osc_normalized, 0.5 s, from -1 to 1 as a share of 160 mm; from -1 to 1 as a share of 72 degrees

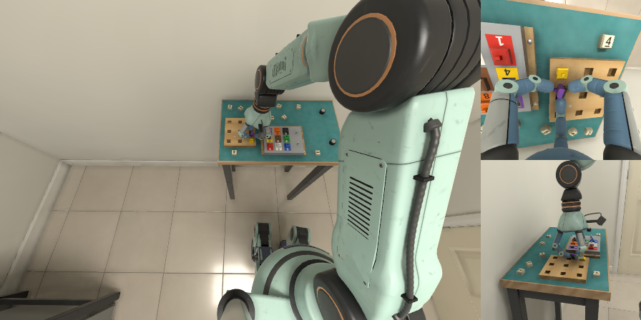R 424 216 819, -9 15 -98, 35 93 11, 26, tips 0 -21 133, 18 11 133, -18 11 133. Base. Camera 36 217 1429, 41 5 -91, 11 -99 0

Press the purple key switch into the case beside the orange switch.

[-0.001, 0.000, -0.007, 0.000, 0.000, 0.000, 0.80, 0.000, 0.033, -0.006, -0.020, -0.017, 0.001, 0.031, -0.019, 0.000, 0.000, 0.000, 0.000]
